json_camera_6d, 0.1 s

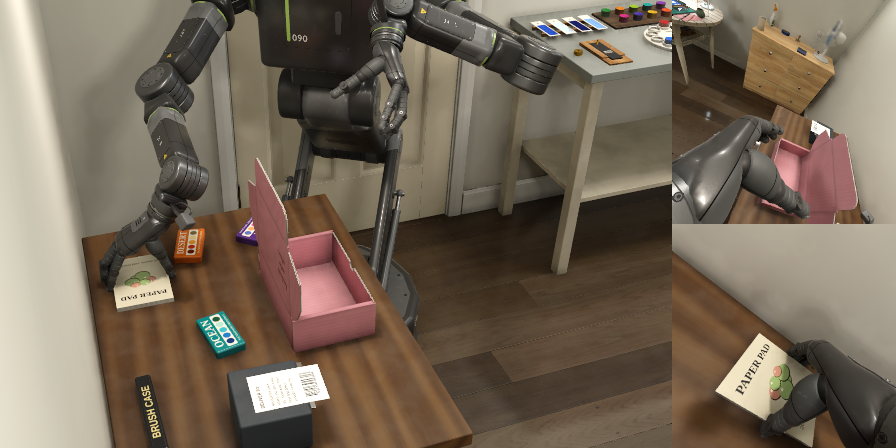R -372 104 1612, 1 82 57, -95 19 -26, 96, tips 15 -7 124, 21 109 122, 4 110 122, -13 108 121, -28 104 102. L 43 -202 1480, -66 74 -11, -71 -57 43, 96, tips 15 12 123, 21 -106 124, 4 -106 125, -13 -107 122, -28 -104 102. Base. Camera 1772, 0 -82 -57
{"right": {"position": [-0.372, 0.104, 1.612], "rotation": [0.324, 0.537, -0.779, -0.946, 0.190, -0.263], "gripper": 0.096, "thumb": [0.015, -0.007, 0.124], "index": [0.021, 0.109, 0.122], "middle": [0.004, 0.110, 0.122], "ring": [-0.013, 0.108, 0.121], "little": [-0.028, 0.104, 0.102]}, "left": {"position": [0.043, -0.202, 1.480], "rotation": [-0.254, -0.358, -0.898, -0.706, -0.566, 0.426], "gripper": 0.096, "thumb": [0.015, 0.012, 0.123], "index": [0.021, -0.106, 0.124], "middle": [0.004, -0.106, 0.125], "ring": [-0.013, -0.107, 0.122], "little": [-0.028, -0.104, 0.102]}, "base": [0.000, 0.000, 0.000]}

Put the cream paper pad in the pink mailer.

{"right": {"position": [-0.374, 0.101, 1.610], "rotation": [0.323, 0.538, -0.778, -0.946, 0.187, -0.263], "gripper": 0.087, "thumb": [0.015, 0.011, 0.127], "index": [0.021, 0.098, 0.126], "middle": [0.004, 0.107, 0.123], "ring": [-0.013, 0.104, 0.122], "little": [-0.028, 0.103, 0.103]}, "left": {"position": [0.042, -0.202, 1.480], "rotation": [-0.254, -0.359, -0.898, -0.706, -0.566, 0.426], "gripper": 0.096, "thumb": [0.015, 0.012, 0.123], "index": [0.021, -0.106, 0.124], "middle": [0.004, -0.106, 0.125], "ring": [-0.013, -0.107, 0.122], "little": [-0.028, -0.104, 0.102]}, "base": [0.000, 0.000, 0.000]}
